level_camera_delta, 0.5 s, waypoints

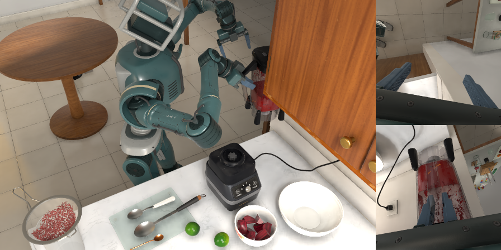R 212 795 1108, 75 64 18, -23 0 97, 16. L 195 845 1437, 31 95 4, 94 -31 17, 106. Base. Camera 1165, -2 67 74, 100 3 0

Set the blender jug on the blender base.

R498494500501500495485 L499499500500500500500 B481483479
